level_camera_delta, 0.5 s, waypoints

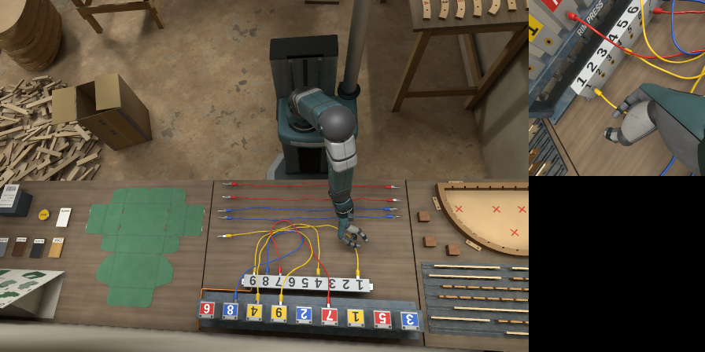R 192 1300 235, 75 45 -49, -64 68 -36, 12, tips 15 28 124, 15 66 125, 7 44 74. Base. Camera 1388, -13 92 37, 99 14 0

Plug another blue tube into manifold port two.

R550493554475444533499t500500500i500500500m500500499 B500500500
